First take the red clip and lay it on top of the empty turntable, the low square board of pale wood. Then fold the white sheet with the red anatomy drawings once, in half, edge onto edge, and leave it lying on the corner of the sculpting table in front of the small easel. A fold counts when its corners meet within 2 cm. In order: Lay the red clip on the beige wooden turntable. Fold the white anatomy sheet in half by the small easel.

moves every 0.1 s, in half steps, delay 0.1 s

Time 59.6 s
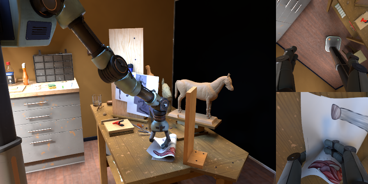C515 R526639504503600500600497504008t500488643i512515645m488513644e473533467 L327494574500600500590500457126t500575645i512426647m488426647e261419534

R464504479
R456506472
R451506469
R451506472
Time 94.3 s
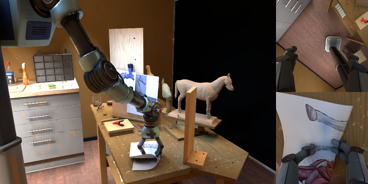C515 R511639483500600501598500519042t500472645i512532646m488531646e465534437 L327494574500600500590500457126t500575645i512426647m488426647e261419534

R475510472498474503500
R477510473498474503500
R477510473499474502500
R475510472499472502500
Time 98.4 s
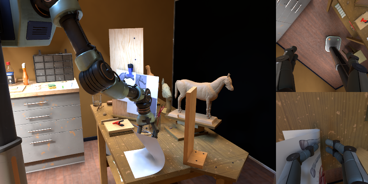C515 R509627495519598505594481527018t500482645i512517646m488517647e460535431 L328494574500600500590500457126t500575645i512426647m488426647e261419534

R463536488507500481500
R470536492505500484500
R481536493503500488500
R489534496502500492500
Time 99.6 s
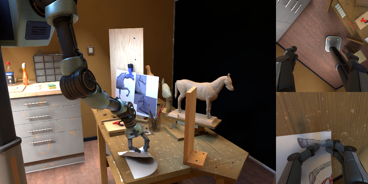C515 R502638493533594510590466526015t500485644i512518647m488517647e447539431 L327494574500600500590500457126t500575645i512426647m488426647e261419534

Rt500493503i500498500
R503508499499500502500
R505508499495500513500t500492503i500498499
R507510500492500526500t500491503i500497499
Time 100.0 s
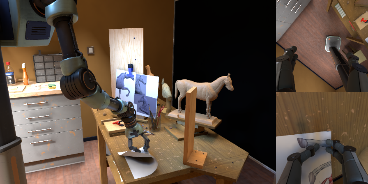C515 R502638493530595508591469526015t500485644i512518647m488517647e449539432 L327494573500600500590500457126t500575645i512426647m488426647e261419534

R507512500491500532500
R507514500491500532500t500490503
R505514499492500530500
R501514498493502524500t500490504
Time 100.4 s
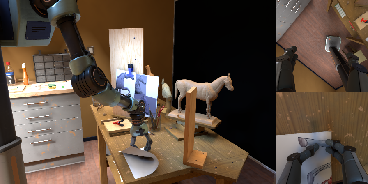C515 R503639493508600503596491528016t500483645i512517647m488516646e458538438 L327494574500600500590500457126t500575645i512426647m488426647e261419534

R499512497493502519500
R498510496495500516500t500490504i500498499
hold
Rt500490503m500503501
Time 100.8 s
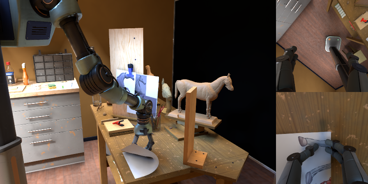C515 R504639493498600499596502528016t500482646i512516646m488515646e461538443 L327494574500600500590500457126t500575645i512426647m488426647e261420534

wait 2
R493504496i500500501m500504502
R494496494
R502474492501500494500t500491502m500504502
R514450492505498487500i500501500
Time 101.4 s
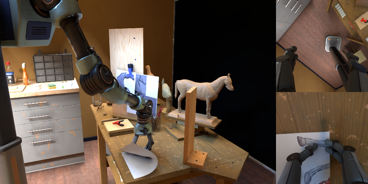C515 R503638493498600499596502527023t500476648i512515646m488517647e461537440 L328494574500600500590500457126t500575645i512426647m488426647e261419534

R526436494t500500499i500501500m500501500
R542434494t500507498m500499499
R555446488499500502500t500508498i500501500m500498499
R562462473498500503500
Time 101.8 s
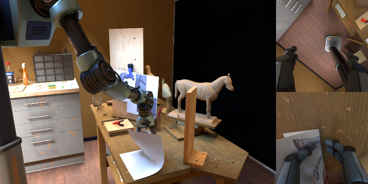C515 R510625492504600501596496528023t500477647i512516647m488518647e468532433 L327494573500600500590500457126t500575645i512426647m488426647e261419534

R559474446t500503499
R548486421501500498500
R536492405502500497500
R531494402503500495500
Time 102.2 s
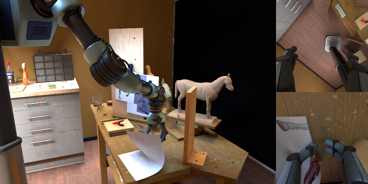C515 R522621480504600501596496528019t500481646i512517647m488517647e476522424 L328494574500600500590500457126t500575645i512426647m488426647e261419534

R524496419
R519496439500500496500
R511498469
hold
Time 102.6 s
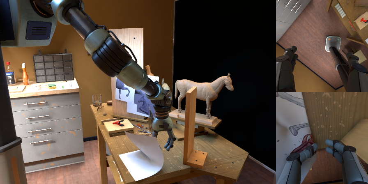C515 R527620464507600502596493528018t500481646i512517647m488517647e479514417 L328494573500600500590500457126t500575645i512426647m488426647e261419534

hold
R498498499
hold
R496500495
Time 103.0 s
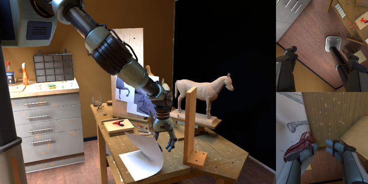C515 R527620464507600502596493528018t500481646i512517647m488517647e479514417 L328494574500600500590500457126t500575645i512426647m488426647e261419534

R484506491502498497500
R471512486503494495500
R455520478503492490500
R445528475504490489500
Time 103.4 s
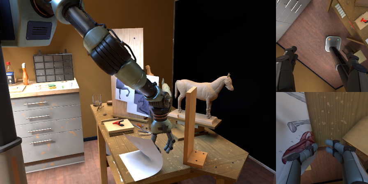C515 R523622462509600503595490531018t500481646i512517647m488517647e476513413 L328494574500600500590500457126t500575645i512426647m488426647e261419534

R441536475505492487500
R446538478506496485500
R454542483505500487500
R468544488503500490500
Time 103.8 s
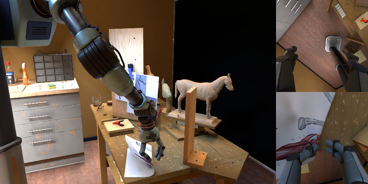C515 R512630457519598507592480534018t500482645i512517647m488517647e465517408 L328494573500600500590500457126t500575645i512426647m488426647e261419534

R483544493
R495540497499500502500
R501528498494500515500
R504514500490500525500t500499501
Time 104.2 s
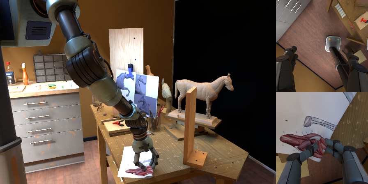C515 R508638456520598507592479534017t500484644i512517647m488519647e461523412 L327494574500600500590500457126t500575645i512426647m488426647e261419534

R506514501489500526500
R504514500490502525500t500496502m500497499
R504512500492502521500
R503510499494500518500t500495503i500499500m500496499
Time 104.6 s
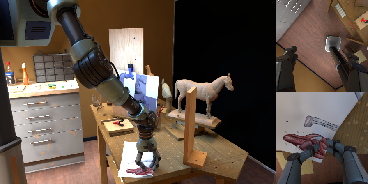C515 R509639456503600500594497535017t500484644i512517646m488519647e466525419 L327494574500600500590500457126t500575645i512426647m488426647e261419534

R498510499497500512500
R495510497
hold
Rt500497501
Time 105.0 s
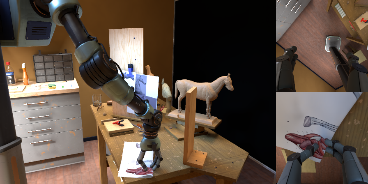C515 R510639457497600499594504535017t500482646i512515646m488517646e467526421 L327494574500600500590500457126t500575645i512426647m488426647e261419534

Ri500502502
Ri500503502
R495510497499500502500
R496510500499494502500i500504502
R499510506499488502500t500497501
R503510511501480503500t500497501i500505502m500499501
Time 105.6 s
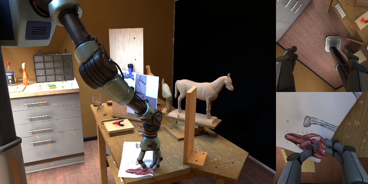C515 R510639457497600498592504539017t500481646i512514646m488516646e467526421 L327494574500600500590500457126t500575645i512426647m488426647e261419534

R506510517501474503500
R511510520502472501500i500507503
R513510521500470500500i500508503m500502501
R513510521500470500500t500501500i500509503m500503501
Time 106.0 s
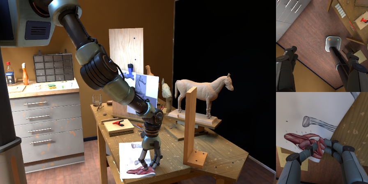C515 R511639460496600497582505556017t500479646i512513645m488513646e468528425 L327494573500600500590500457126t500575645i512426647m488426647e261420534

R513510521502472501500i500510503m500504501
R511510518503476499500i500511504m500505502
R509510512501482498500t500502500i500512504m500506502
R507510508501490498500i500513504m500506502
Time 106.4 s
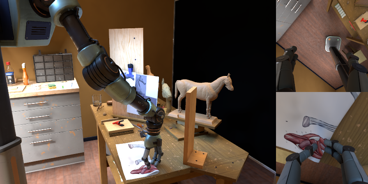C515 R513639463497600496571505570017t500480646i512513646m488514646e468529428 L327494574500600500590500457126t500575645i512426647m488426647e261419534

R504510505502496501500t500502500m500507502
Rt500502500i500514504
Rt500502500m500507502
Rt500502499i500514504m500507502
Rt500502499i500514504m500507502
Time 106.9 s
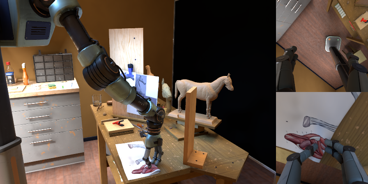C515 R514639464497600497570505571017t500481646i512515646m488515646e469529428 L327494573500600500590500457126t500575645i512426647m488426647e261419534

Ri500514504m500508502
Ri500515504
hold
Ri500515504
Ri500516504m500508503
